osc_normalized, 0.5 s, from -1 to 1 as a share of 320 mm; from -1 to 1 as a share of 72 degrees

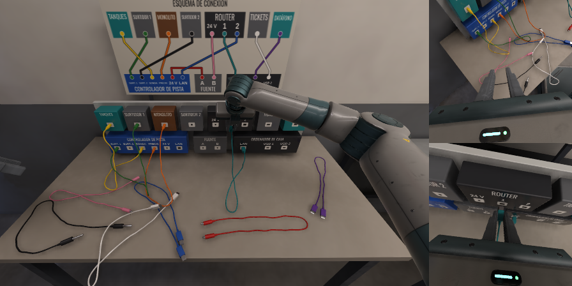R 787 -70 200, 57 0 -82, 1 -100 0, 16. L 500 551 245, 47 -33 -82, -57 -82 0, 30. Base. Head 0 36. Camera 140 1 591, 81 0 -59, 0 -100 0

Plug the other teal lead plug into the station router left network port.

[0.031, -0.002, 0.001, 0.000, 0.000, 0.000, 1.00, 0.000, 0.000, 0.000, 0.000, 0.000, 0.000, 0.54, 0.000, 0.000, 0.000, 0.000, 0.000]
